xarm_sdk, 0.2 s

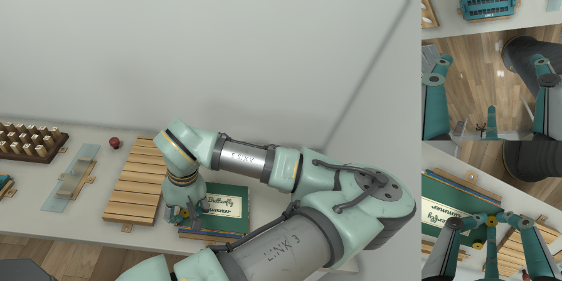R 286 -374 66, 0 0 -100, 50 87 0, 19, tips 0 -17 146, 15 9 146, -15 9 146. L 399 270 330, 0 0 -100, 0 -100 0, 142, tips 0 82 147, 71 -41 147, -71 -41 147. Base. Camera 13 -316 595, 65 -26 -71, -32 -94 5
right.set_servo_cartesian([285.5, -374.2, 66.4, 179.9, 0.1, 150.1])
right.set_gripper_position(112)
right.move_thumb(0.0, -17.3, 145.9)
right.move_index(14.9, 8.8, 146.1)
right.move_middle(-15.1, 8.6, 146.1)
left.set_servo_cartesian([399.2, 269.7, 329.6, -180.0, 0.1, 0.1])
left.set_gripper_position(850)
left.move_thumb(0.0, 82.0, 146.6)
left.move_index(71.1, -41.0, 146.5)
left.move_middle(-71.1, -41.0, 146.5)
base.move(0.0, 0.0, 0.0)

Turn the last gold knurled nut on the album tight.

right.set_servo_cartesian([285.6, -374.1, 67.2, 179.9, 0.0, 157.8])
right.set_gripper_position(121)
right.move_thumb(0.0, -18.9, 145.9)
right.move_index(16.4, 9.4, 146.1)
right.move_middle(-16.6, 9.2, 146.1)
left.set_servo_cartesian([399.2, 269.8, 329.6, -180.0, 0.1, 0.1])
base.move(-0.2, 0.1, 0.0)
